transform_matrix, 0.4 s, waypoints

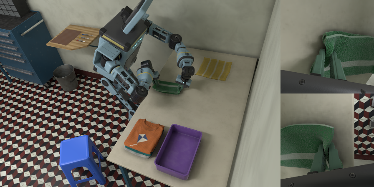R 316 -50 802, 32 3 -95, -94 -9 -33, 9. L 506 -34 804, -32 -5 -94, -94 -10 33, 12. Base. Camera 998 -1267 2118, -41 58 -70, 88 46 -13
right matrix: 0.098 -0.941 0.324 0.316 -0.995 -0.092 0.032 -0.050 -0.001 -0.326 -0.945 0.802; gripper: 0.009
left matrix: 0.113 -0.939 -0.324 0.506 -0.994 -0.104 -0.046 -0.034 0.009 0.327 -0.945 0.804; gripper: 0.012
base: 0.000 0.000 0.000

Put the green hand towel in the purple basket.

right matrix: 0.103 -0.943 0.317 0.323 -0.995 -0.098 0.033 -0.052 -0.001 -0.318 -0.948 0.832; gripper: 0.005
left matrix: 0.113 -0.941 -0.319 0.513 -0.994 -0.105 -0.044 -0.036 0.008 0.322 -0.947 0.834; gripper: 0.007
base: 0.000 0.000 0.001
